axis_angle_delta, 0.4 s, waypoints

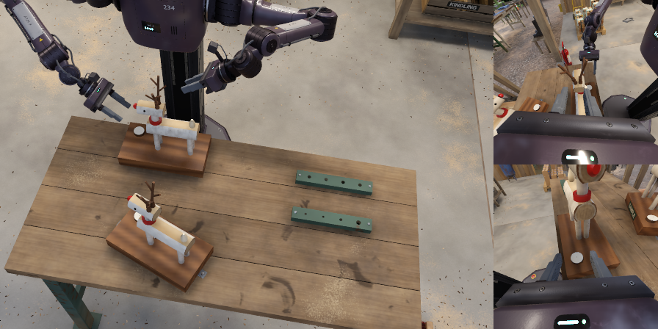R 353 -99 142, 15 83 -54, 98 -18 0, 54. L 396 148 375, 7 -83 -55, -96 8 -25, 29. Base. Camera 1422 413 1547, -55 -3 -83, -15 99 6

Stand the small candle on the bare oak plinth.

right position: -0.1 -0.1 0.9; rotation: 0.38 0.87 0.31 0.1
left position: 0.0 0.0 0.0
base: 0.0 0.0 0.0
